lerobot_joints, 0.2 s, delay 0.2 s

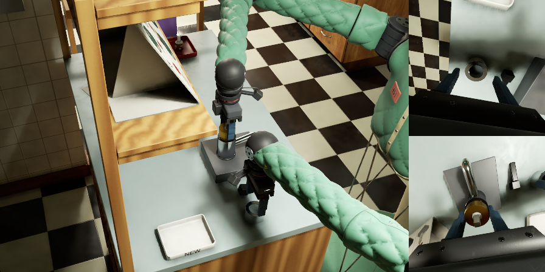R joints 103 30 -95 109 -80 88 69, 697 -4 144, 0 0 -100, -15 99 0, 50. L joints 105 54 -107 122 95 -82 76, 650 222 68, 0 1 -100, 17 -99 0, 76. Torso joints 567. Base. Camera 933 1125 1185, -11 -72 -68, -99 14 1
{"right_j1.pos": 102.9, "right_j2.pos": 30.5, "right_j3.pos": -95.3, "right_j4.pos": 108.8, "right_j5.pos": -79.6, "right_j6.pos": 87.6, "right_j7.pos": 68.8, "right_grip.pos": 45, "left_j1.pos": 105.5, "left_j2.pos": 53.9, "left_j3.pos": -106.5, "left_j4.pos": 122.1, "left_j5.pos": 94.7, "left_j6.pos": -81.9, "left_j7.pos": 76.4, "left_grip.pos": 69, "t1.pos": 567.4, "forward.pos": 0.0, "left.pos": 0.0, "turn_left.pos": 0.0}

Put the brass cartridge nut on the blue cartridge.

{"right_j1.pos": 105.5, "right_j2.pos": 30.2, "right_j3.pos": -98.4, "right_j4.pos": 108.8, "right_j5.pos": -78.0, "right_j6.pos": 85.2, "right_j7.pos": 120.6, "right_grip.pos": 33, "left_j1.pos": 105.5, "left_j2.pos": 53.9, "left_j3.pos": -106.5, "left_j4.pos": 122.1, "left_j5.pos": 94.8, "left_j6.pos": -82.0, "left_j7.pos": 76.4, "left_grip.pos": 69, "t1.pos": 566.3, "forward.pos": 0.0, "left.pos": 0.0, "turn_left.pos": 0.0}
